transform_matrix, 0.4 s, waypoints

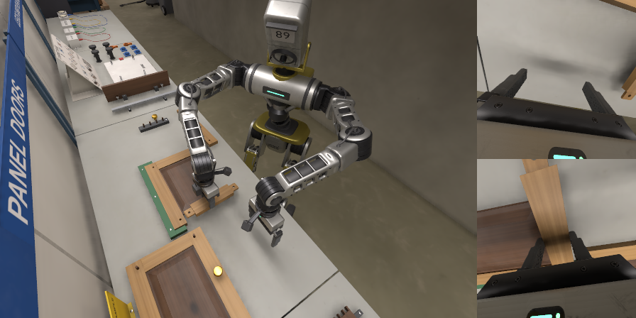R 541 -59 64, 0 0 -100, 42 91 0, 49. L 565 180 113, 0 0 -100, -46 -89 0, 110. Base. Camera 915 278 825, -59 -33 -73, -50 87 1
right matrix: -0.910 0.415 -0.004 0.541 0.415 0.910 -0.001 -0.059 0.003 -0.002 -1.000 0.064; gripper: 0.049
left matrix: 0.888 -0.460 0.000 0.565 -0.460 -0.888 0.000 0.180 0.000 0.000 -1.000 0.113; gripper: 0.110
base: 0.000 0.000 0.000

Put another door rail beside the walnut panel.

right matrix: -0.887 0.462 -0.004 0.546 0.462 0.887 -0.001 -0.052 0.003 -0.002 -1.000 0.064; gripper: 0.039
